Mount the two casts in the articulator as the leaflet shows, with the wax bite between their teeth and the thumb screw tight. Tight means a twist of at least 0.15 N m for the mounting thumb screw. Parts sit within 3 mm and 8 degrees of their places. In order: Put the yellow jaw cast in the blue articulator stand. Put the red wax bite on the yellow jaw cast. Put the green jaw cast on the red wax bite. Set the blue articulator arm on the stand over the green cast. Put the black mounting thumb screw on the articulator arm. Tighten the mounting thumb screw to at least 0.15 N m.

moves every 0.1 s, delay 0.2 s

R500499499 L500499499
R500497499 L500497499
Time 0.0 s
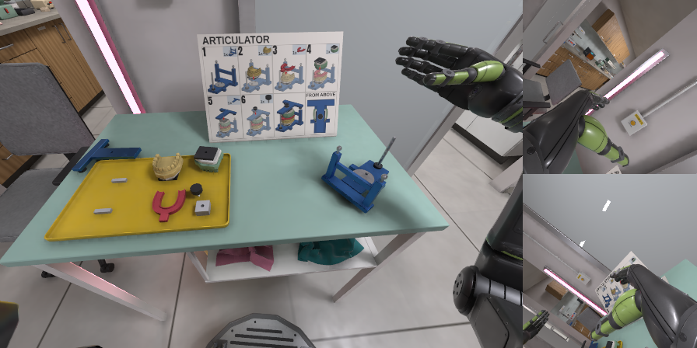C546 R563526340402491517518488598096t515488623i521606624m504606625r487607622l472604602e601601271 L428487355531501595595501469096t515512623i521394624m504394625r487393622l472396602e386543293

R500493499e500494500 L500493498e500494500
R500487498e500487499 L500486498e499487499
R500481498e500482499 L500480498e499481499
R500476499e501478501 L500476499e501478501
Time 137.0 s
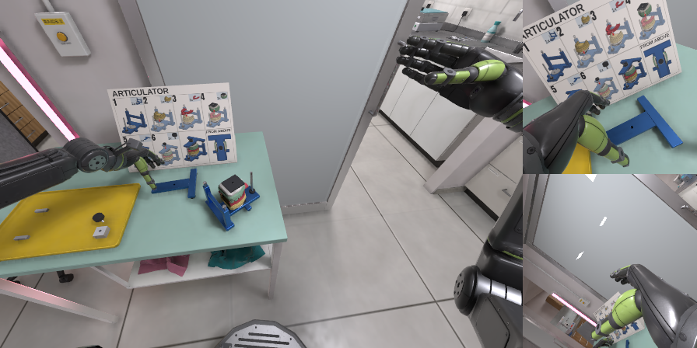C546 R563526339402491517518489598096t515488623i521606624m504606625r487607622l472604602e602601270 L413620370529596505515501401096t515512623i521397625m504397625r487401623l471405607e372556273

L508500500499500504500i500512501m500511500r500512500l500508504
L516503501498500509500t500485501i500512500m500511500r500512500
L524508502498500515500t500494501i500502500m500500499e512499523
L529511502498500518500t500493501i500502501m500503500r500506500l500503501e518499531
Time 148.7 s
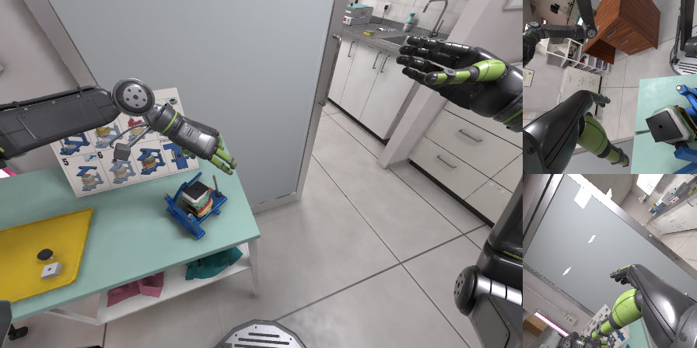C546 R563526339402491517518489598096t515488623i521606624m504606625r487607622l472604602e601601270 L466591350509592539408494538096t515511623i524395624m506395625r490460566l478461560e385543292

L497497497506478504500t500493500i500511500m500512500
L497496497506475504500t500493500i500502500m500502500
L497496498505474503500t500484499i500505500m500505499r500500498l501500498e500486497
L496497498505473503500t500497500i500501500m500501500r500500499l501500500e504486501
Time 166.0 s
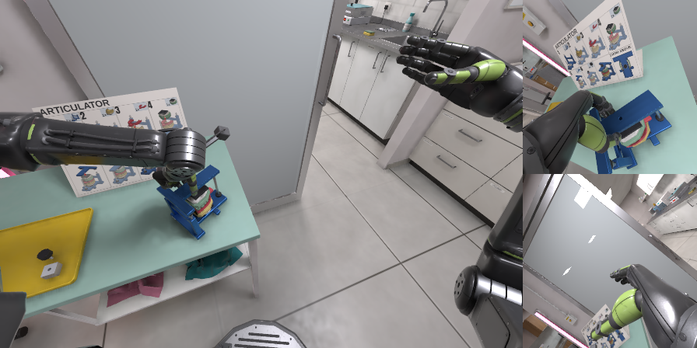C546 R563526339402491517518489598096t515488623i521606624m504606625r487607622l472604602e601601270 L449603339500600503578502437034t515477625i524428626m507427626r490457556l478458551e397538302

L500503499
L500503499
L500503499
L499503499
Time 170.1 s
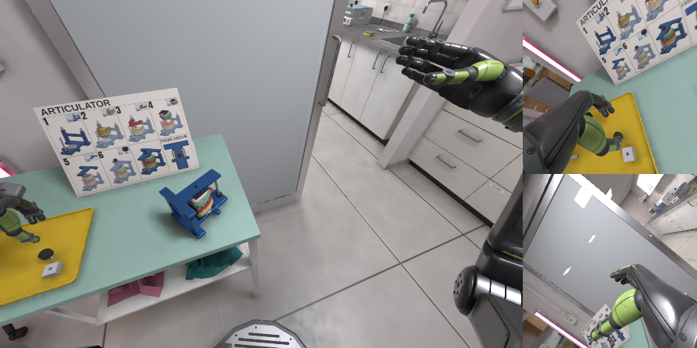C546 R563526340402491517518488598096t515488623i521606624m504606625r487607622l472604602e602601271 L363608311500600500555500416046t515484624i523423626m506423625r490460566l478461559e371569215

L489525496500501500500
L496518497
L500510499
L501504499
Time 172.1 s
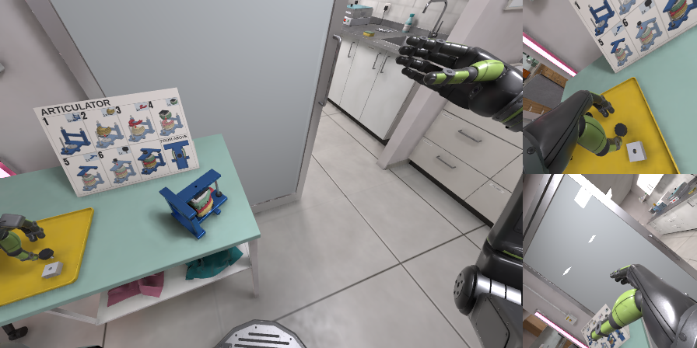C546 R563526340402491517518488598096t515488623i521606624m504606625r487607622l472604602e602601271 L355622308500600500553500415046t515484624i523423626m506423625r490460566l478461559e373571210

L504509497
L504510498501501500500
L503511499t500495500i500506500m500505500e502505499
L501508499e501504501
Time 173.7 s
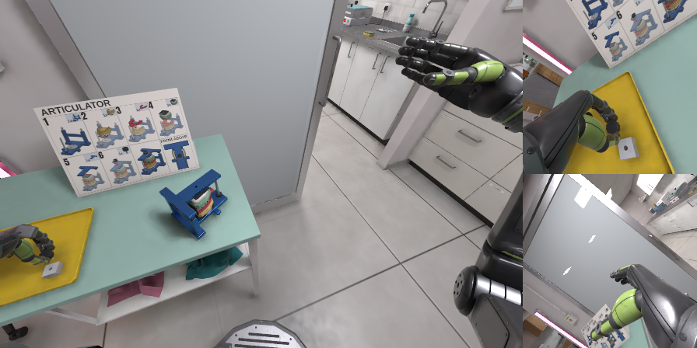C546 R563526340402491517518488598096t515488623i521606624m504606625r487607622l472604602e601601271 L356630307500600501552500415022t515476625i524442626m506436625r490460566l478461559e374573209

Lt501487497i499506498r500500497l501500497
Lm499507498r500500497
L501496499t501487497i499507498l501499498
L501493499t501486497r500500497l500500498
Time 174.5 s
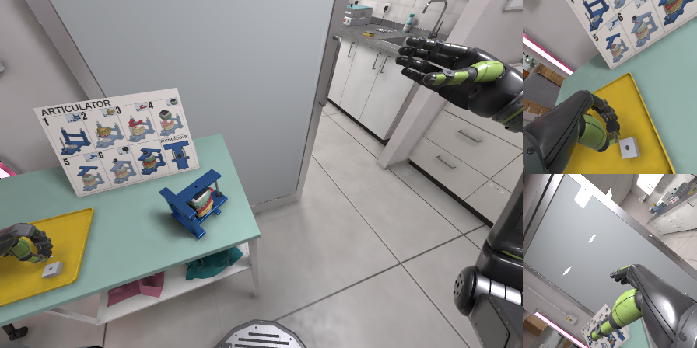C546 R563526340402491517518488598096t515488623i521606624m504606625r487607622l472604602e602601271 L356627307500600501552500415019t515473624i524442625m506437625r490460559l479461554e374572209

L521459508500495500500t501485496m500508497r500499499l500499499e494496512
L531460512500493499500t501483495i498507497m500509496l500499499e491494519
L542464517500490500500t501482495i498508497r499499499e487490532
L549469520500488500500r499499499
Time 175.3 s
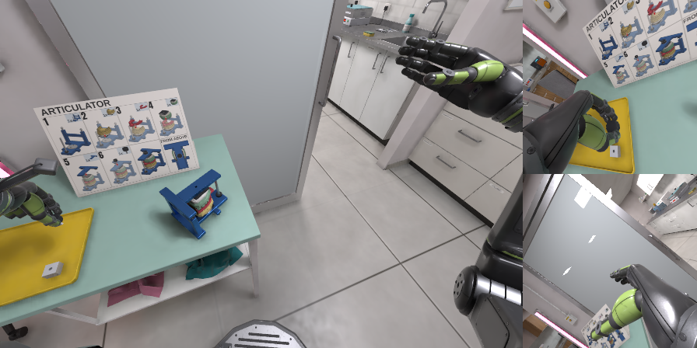C546 R563526340402491517518488598096t515488623i521606624m504606625r487607622l472604602e602601271 L381598317499600501569501428019t515473624i524442625m507437625r490458556l478458551e367563228

L558490522500485500500
L559494522500485499500e526460580
L559496522500485499500e536465576
L559498522500485500500e549467573
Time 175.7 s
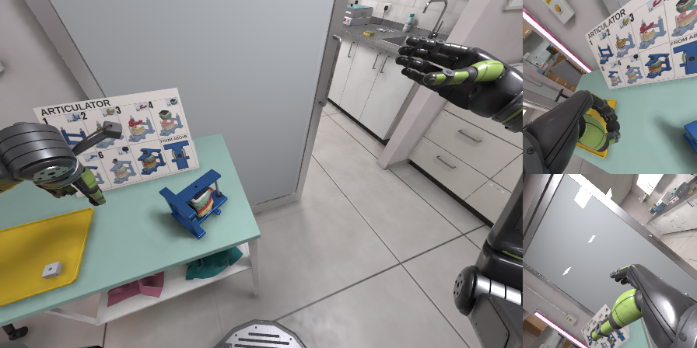C546 R563526340402491517518489598096t515488623i521606624m504606625r487607622l472604602e602601271 L405591326499600501583502444019t515473624i524442625m507437625r490458556l478458551e368546261

L560500522499485500500e557463564
L558500522500485499500e562464552
L554501520501486500500e561474542
L547505517500488500500e554490534
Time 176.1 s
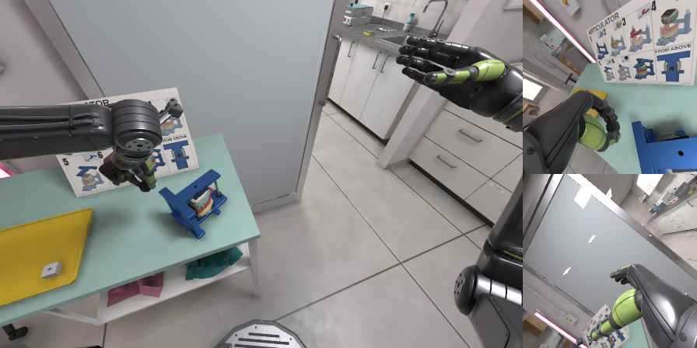C546 R563526339402491517518489598096t515488623i521606624m504606625r487607622l472604602e601601270 L430591335498600500593502464019t515473624i524442625m507437625r490458556l478458551e388530291

L535509513500491500500
L522511509501495499500
L510511503501498499500
L502509500500499499500
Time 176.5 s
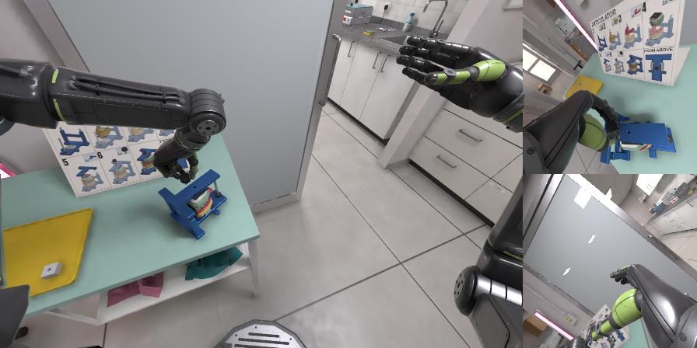C546 R563526339402490517518489598096t515488623i521606624m504606625r487607622l472604602e601601270 L450593343497600500598503482019t515473624i524442625m507437625r490458556l478458551e411524306

hold
hold
hold
hold
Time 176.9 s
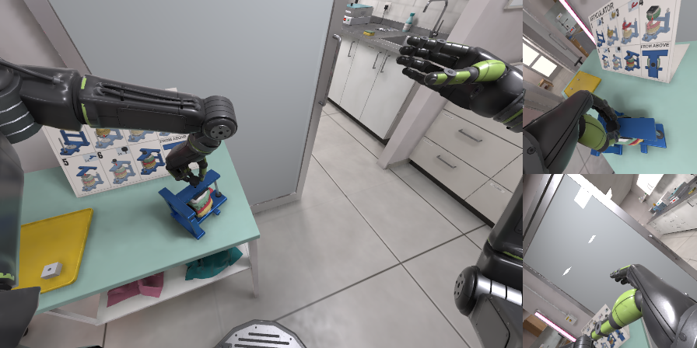C546 R563526339402491517518489598096t515488623i521606624m504606625r487607622l472604602e601601270 L454597344498600501599502485019t515473624i524442625m507437625r490458556l478458551e414527309

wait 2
L498500498
Li498507498m499509496
hold
R499499499
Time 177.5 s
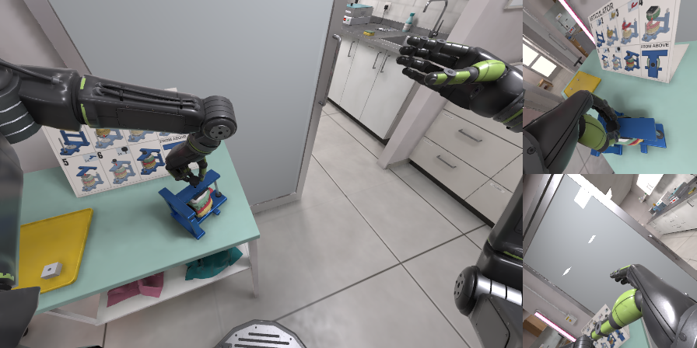C546 R563526339402491517518489598096t515488623i521606624m504606625r487607622l472604602e601601270 L453597344498600501599502485019t515473624i524442625m507437625r490458556l478458551e414527309

hold
Rt505503501i500503499
Rt534524502i501513494m500508499r500503499
Rt557554489i503522488m500522494r499512496l498504497
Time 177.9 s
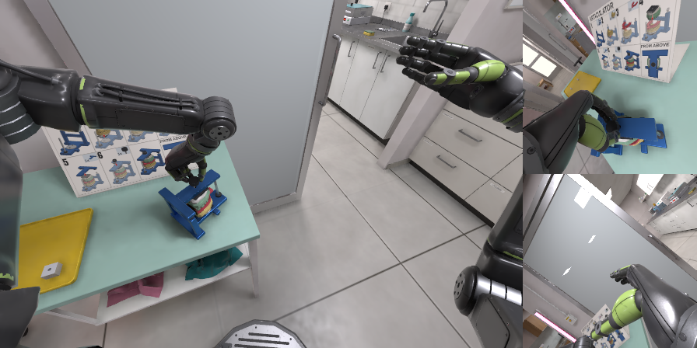C546 R563526339402491517518489598096t515488623i521606624m504606625r487607622l472604602e601601270 L453597344498600501599502485019t515473624i523442626m506437625r490458556l478458551e414527309

Rt552579468i505531477m500535486r497524488l494507495
Rt514587454i504523481m500531484r496527484l491513489
Rt484565462m501520487r497519487l491515486
Ri501506493m501512489r498510492l494511489
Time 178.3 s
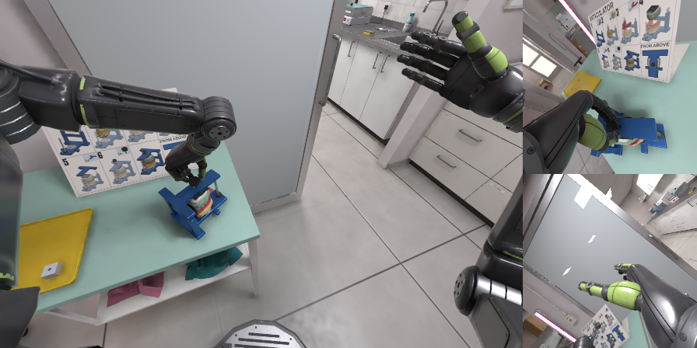C546 R563526339402491517518489598066t579554604i525632609m504636616r485625614l469607600e601601270 L453597344498600501599502485019t515473624i523442626m506437625r490458556l478458551e414527309

Rt487509497i500501499m500505495
Rt496494506i494480515m499482512r500492505l498502498
Rt494479512i491447525m499433521r502457518l501480511
Rt485466511i492424519m501402489r505414499l509440509
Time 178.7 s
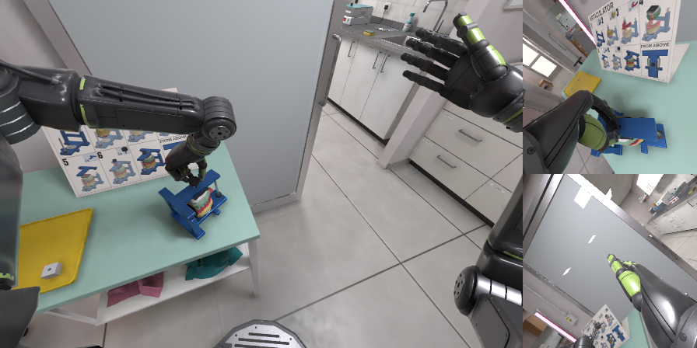C546 R563526339402491517518489598027t558602576i525637605m504651604r483640603l462618591e601601270 L453597344498600501599502485019t515473624i523442626m506437625r490458556l478458551e414527309

Rt472458501i498434505m502421459r506416462l515425480
Rt472463493i501462497m503462453r505450447l513448457
Rt480476494i501487497r502487464l509482465
Rt491489497i500497499m501498491l503498486
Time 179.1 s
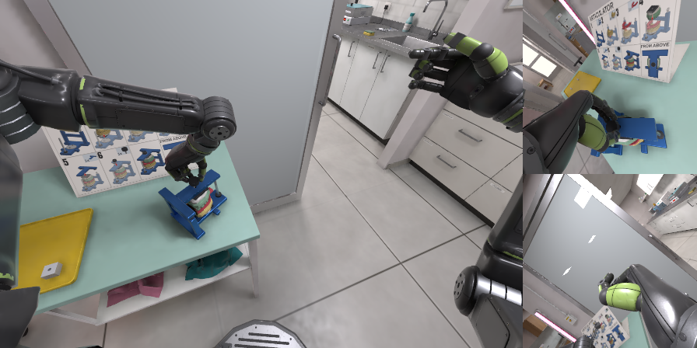C546 R563526339402491517518489598000t536562587i517555627m505548590r489544589l472545587e601601270 L453597344498600501599502485019t515473624i523442626m506437625r490458556l478458551e414527309

Rt496498497l501500495
R497500500499500500500t499499499m500500499r500500499l500500496
R494503501497501499500t499499498
R488507503494502498500
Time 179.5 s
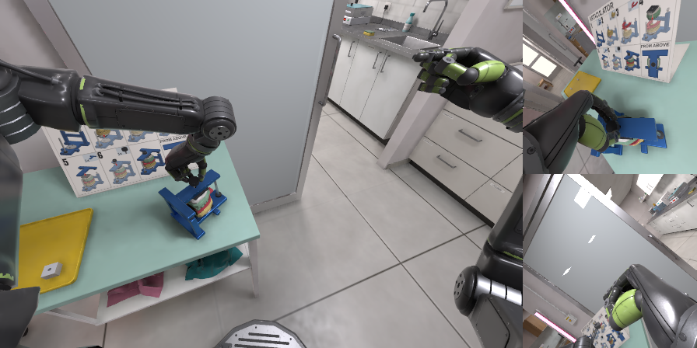C546 R563526339402491517518489598000t523545582i517548625m507544574r490540567l478539561e601601270 L453597344498600501599502485019t515473624i523442626m506437625r490458556l478458551e414527309

R481512506490503497500t499500499
R473518509487504495500
R466523511484506494500t499500500
R462527511482507493500
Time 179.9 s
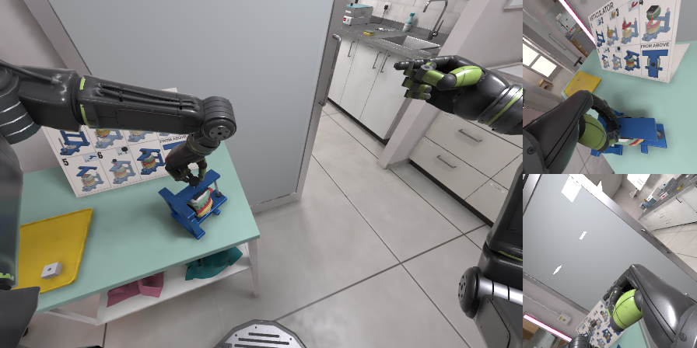C546 R557531342402496521521500598000t522544581i517548625m506544574r490540566l478539560e602601270 L453597344498600501599502485019t515473624i523442626m506437625r490458556l478458551e414527309

R459531509482508492500e493494516
R457532507484509491500
R456533504486509491500
R457533501489509491500 Lt500482495i499506498
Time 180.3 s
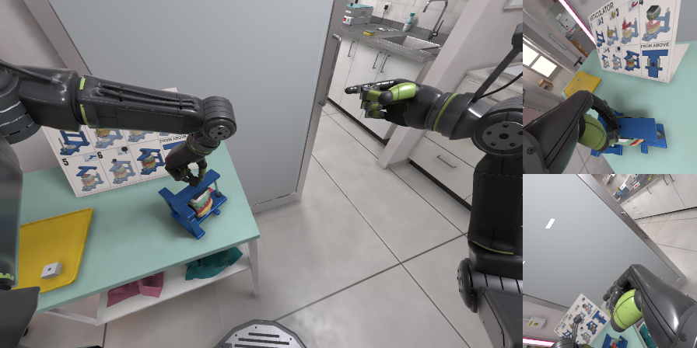C546 R541545347406513530533522592000t521545581i517548625m506544574r490540566l478539560e602598274 L453597344498600501599502485019t515473624i523442626m506437625r490458556l478458551e414526309

R456534499491509490500
R457533497494508491500
R457534494497508491500
R458535491500507492500
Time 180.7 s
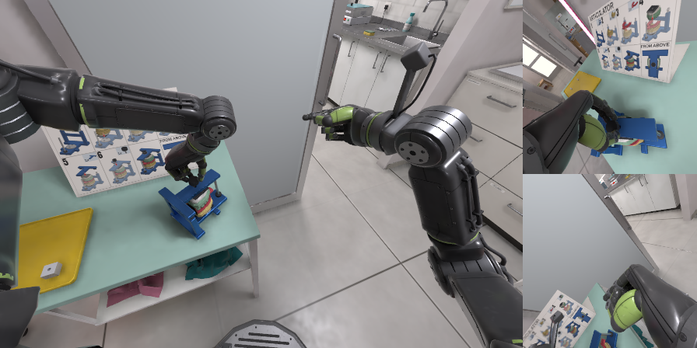C546 R522560348413531539548530583000t521545581i517548625m506544574r490540566l478539560e593598282 L453597344498600501599502485019t515473624i523441626m506437625r490458556l478458551e414527309

R458535489503506493500
R459535487505505495500
R459535486507504497500e475521488
R460534484509502498500e479521483
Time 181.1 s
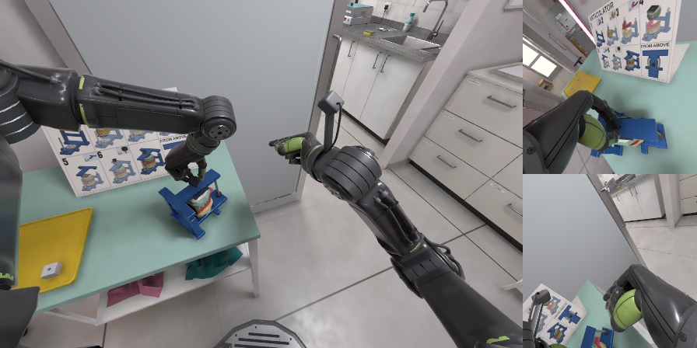C546 R504576345422539548559523578000t521545581i517548625m506544574r490540566l478539560e580604285 L453597344498600501599502485019t515473624i523441626m506437625r490458556l478458551e414527309

R461534482511501499500e481523478
R462534481512500501500e483523475
R463533481512499503500e486520475
R467531483511498503500e488516477
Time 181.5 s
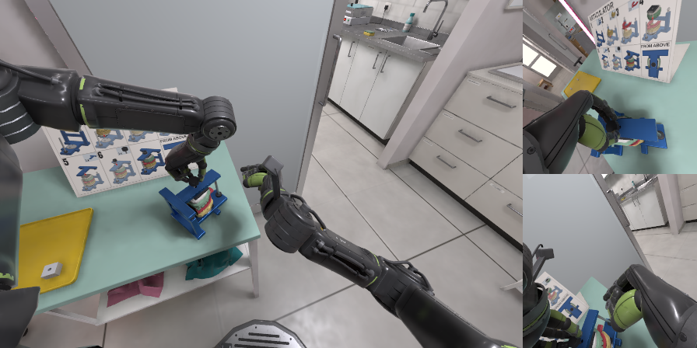C546 R486592339424534555561510578000t521545581i517548625m506544574r490540566l478539560e570614278 L453597344499600501599502485019t515473624i523441626m506437625r490458556l478458551e414527309

R470530486509498503500e488513481
R476525491506499503500e489509487
R482519494504499502500
R488514497
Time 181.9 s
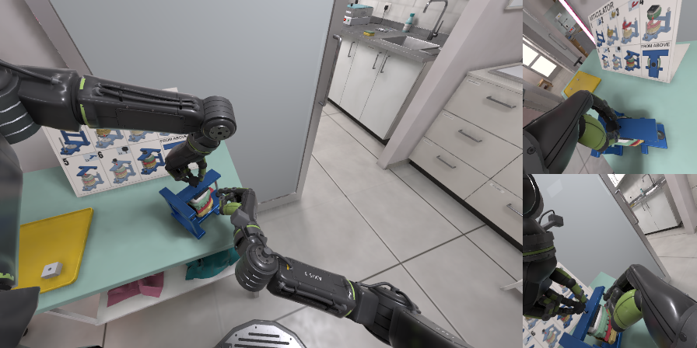C546 R472605333421522558559501580000t521545581i517548625m506544574r490540566l478539560e564621268 L453597344499600501599501485019t515473624i523441626m506437625r490458556l478458551e414527309

R493509499
R497504500
hold
hold
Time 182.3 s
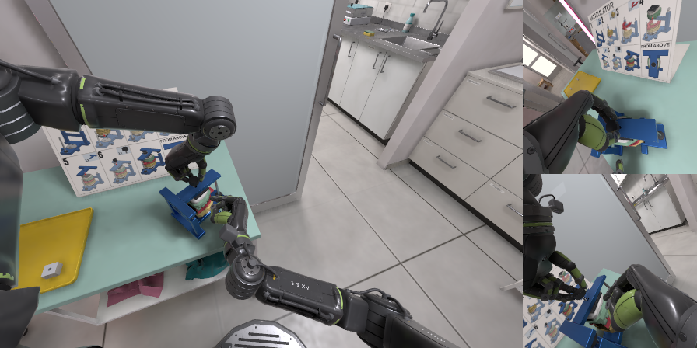C546 R467610332421520558559500581000t521545581i517548625m506544574r490540566l478539560e560623265 L453597344499600501599501485019t515473624i523441626m506437625r490458556l478458551e414527309

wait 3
R502498499
hold
R502498499
hold
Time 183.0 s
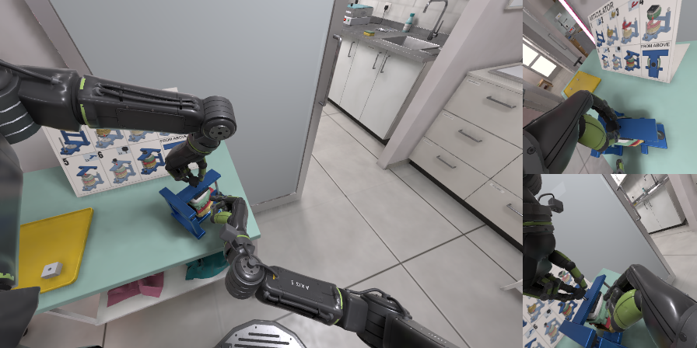C546 R467610332421520558559500581000t521545581i517548625m506544574r490540566l478539560e560623265 L454597344499600501599501484019t515473624i523441626m506437625r490458556l478458551e414527309

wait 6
L502498499
hold
hold
hold
hold
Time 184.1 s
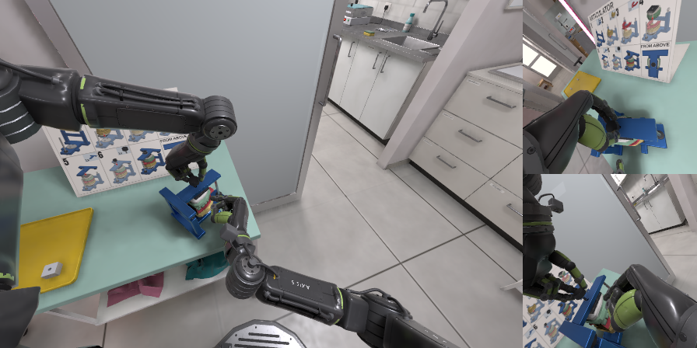C546 R467610332421520558559500581000t521545581i517548625m506544574r490540566l478539560e560623265 L454597344499600501599501485019t515473624i523441626m506437625r490458556l478458551e415527309

L501499499500500498500
L500499500500500497500
L499499500499500496500
L499499500499500495500
L499499500499500494500
L499498500499500495500
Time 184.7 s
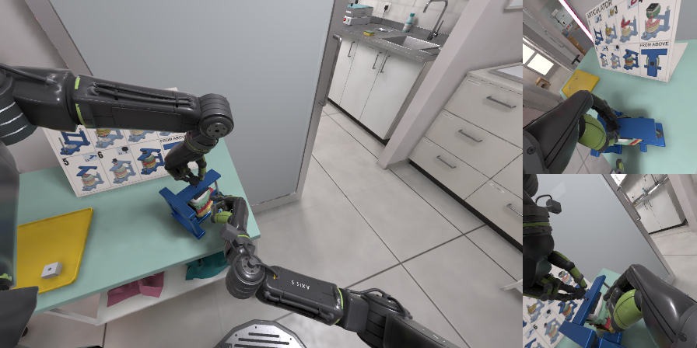C546 R467610332421520558559500581000t521545581i517548625m506544574r490540566l478539560e560623265 L454597345503600500599497485019t515473624i523441626m506437625r490458556l478458551e413527308

L500498500500500496500
L500499500500500496500
hold
L501499499500500499500
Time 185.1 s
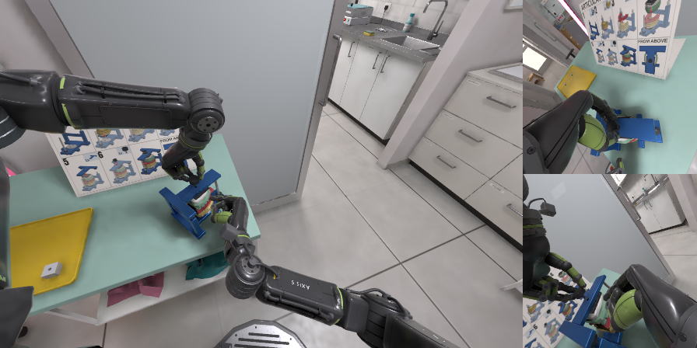C546 R467610332421520558559500581000t521545581i517548625m506544574r490540566l478539560e560623265 L453597345510599499598490485019t515473624i523441626m506437625r490458556l478458551e409528307

hold
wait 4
L500499499
L499499499
L499501499
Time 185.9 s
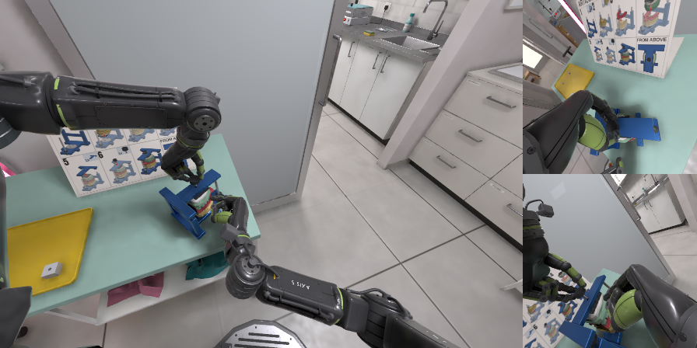C546 R467610332421520558559500581000t521545581i517548625m506544574r490540566l478539560e560623265 L453597345513599498598487485019t515473624i523441626m506437625r490458556l478458551e408528306

L500502499
L501503499
L501503499
L501503499
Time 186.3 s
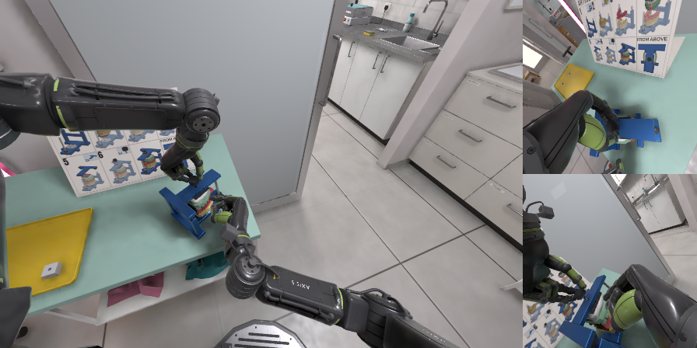C546 R467610332421520558559500581000t521545581i517548625m506544574r490540566l478539560e560623265 L453598345513599498598487485019t515473624i523441626m506437625r490458556l478458551e407529306

L501503498
L501503498
L501503499
L501503499
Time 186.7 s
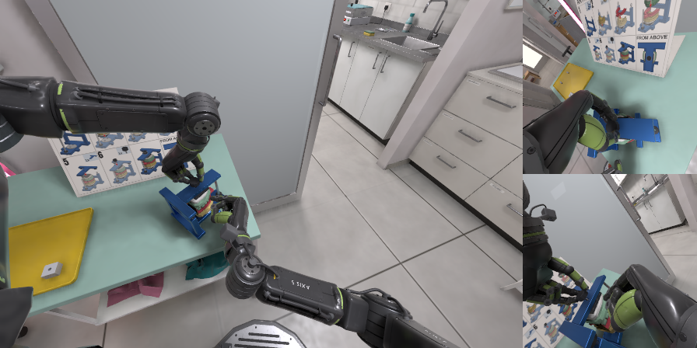C546 R467610332421520558559500581000t521545581i517548625m506544574r490540566l478539560e560623265 L453600345513599498598487485019t515473624i523441626m506437625r490458556l478458551e407530306

L501502499
L501499499m500511496
hold
L501499499
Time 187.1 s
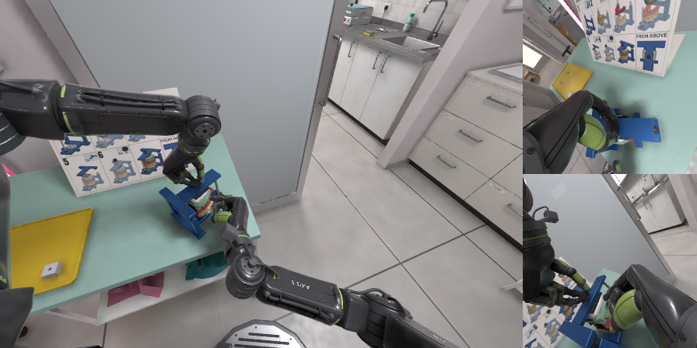C546 R467610332421520558559500581000t521545581i517548625m506544574r490540566l478539560e560623265 L453601345513599499598487484019t514473624i523441626m506436625r490458556l478458551e407530307

hold
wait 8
R499500500
R496501501
R492503503
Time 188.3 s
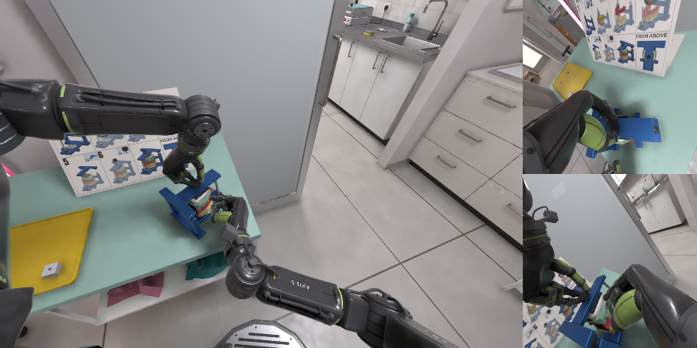C546 R467610332421520558559500581000t521545581i517548625m506544574r490540566l478539560e560623265 L453601345513599498598487485019t514473624i523441626m506436625r490458556l478458551e407530307

R489504504
R490504504
R492503503499500499500
R494503503
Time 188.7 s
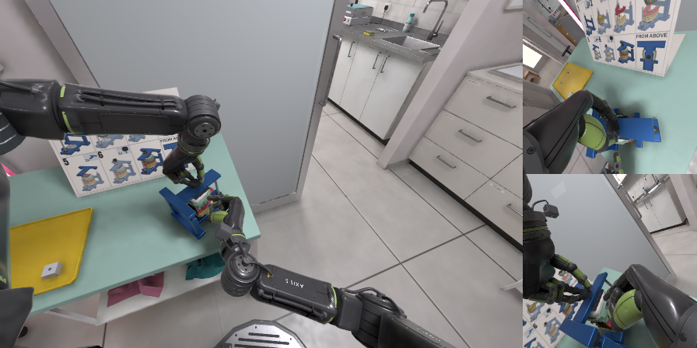C546 R464612334421520558559500581000t521545581i517548625m506544574r490540566l478539560e557623266 L453601345513599498598487485019t514473624i523441626m506436625r490458556l478458551e407530307

R496503502500500500500
R498503501
R499503500
R499503500 Lt502483495m499512495
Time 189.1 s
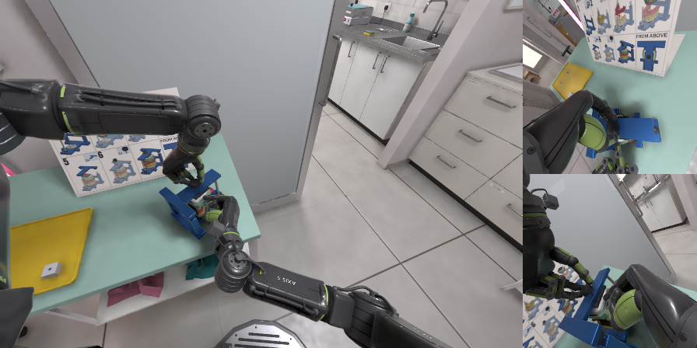C546 R461614335421521558559500581000t521545581i517548624m506544574r490540566l478539560e554623266 L453601345513599498598487485019t514473624i523441626m506436625r490458556l478458551e407530307

R499502500i500501500
hold
Ri499500500
Ri499501501
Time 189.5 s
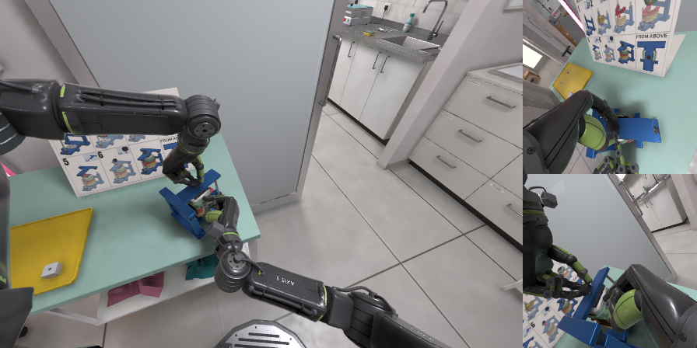C546 R460615336421520558559500581000t521545581i518546624m506544574r490540566l478539560e553623266 L452601345513599499598487484019t514472624i524441626m506436625r490458556l478458551e407530307

hold
Ri499503501 Lt502487497i499505499m500509496
Lt500496499i500502500m500503499
Ri499504501 Lt500501500i500499500m500499500
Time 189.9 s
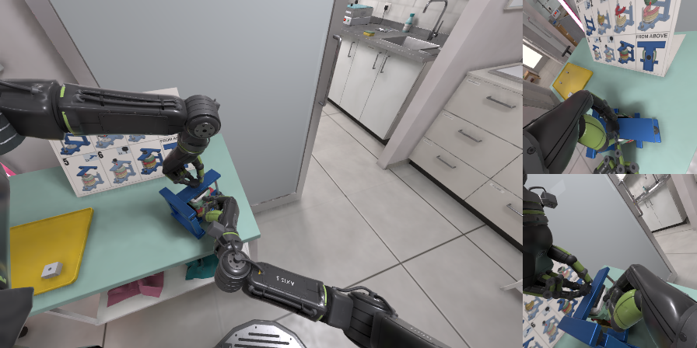C546 R460615336421520558559500581000t521544580i518545624m506544574r490540566l478539560e553623266 L452601345513599499598487484019t515472624i524441626m506436625r490458556l478458551e407530307

Ri499504501 Lt500503500i500497500m500497500
Ri499505501 Lt500505500i500495499m500495500
Lt500511500i500484499m500489499r500500503l501502503
Lt500507500i499484499r500501504l500501503
Lt500503500i500491500m500496500r500502507l500501504
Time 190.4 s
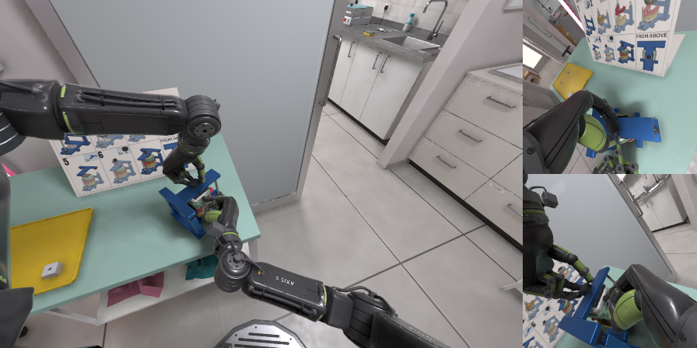C546 R460615336421520558559500581000t521544580i518546624m506544574r490540566l478539560e553623266 L453601345513599498598487484028t515477624i524436626m506431626r490458556l478458551e407530307

Li500499500
Ri499506502 Li500502500r500499503l501502504
L501499499500500501500r500500502
L502498497501500507500r500500502l501501503
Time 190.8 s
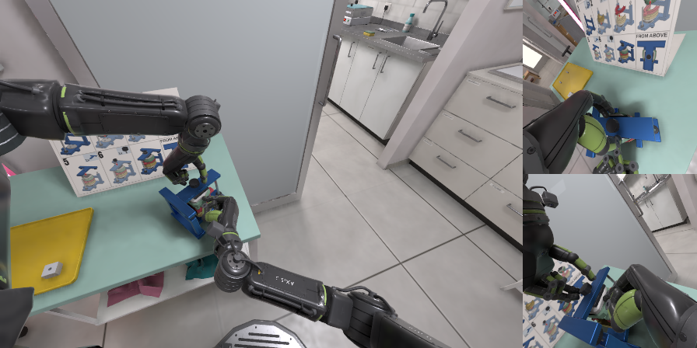C546 R460615336421520558559500581000t521544580i518546624m506544574r490540566l478539560e553623266 L453601345513599498598487484042t515482624i524424625m506425625r490460563l478460556e407530307

Ri498506502 L504498495501500513500
L504498496501501510500
Ri498506502 L502499498t500495500i500504500m500505500
hold
